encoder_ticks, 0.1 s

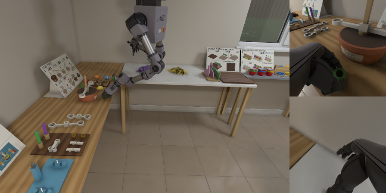R joints -13 10 125 -27 -92 67, 358 -406 207, 11 -4 -99, 39 -92 8, 96, tips 15 -12 123, 26 105 124, 5 106 125, -16 106 122, -40 102 103. L joints -38 -2 98 -60 -40 134, 258 334 22, 52 -6 -85, -12 -99 0, 26, tips 15 -24 124, 22 -64 126, 5 -65 125, -11 -40 59, -27 -38 54. Torso joints 622. Base. Camera -533 1385 733, 33 -81 -48, -92 -40 4
1902,2165,3473,1735,1000,2805,96,15,-12,123,26,105,124,5,106,125,-16,106,122,-40,102,103,1614,2024,3163,1362,1596,3568,26,15,-24,124,22,-64,126,5,-65,125,-11,-40,59,-27,-38,54,622,0,0,2048

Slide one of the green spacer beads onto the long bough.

1901,2165,3473,1735,1000,2805,96,15,-12,123,26,105,124,5,106,125,-16,106,122,-40,102,103,1609,2021,3181,1373,1591,3551,11,16,-41,121,21,-55,123,5,-58,123,-11,-41,57,-27,-39,52,622,0,0,2048
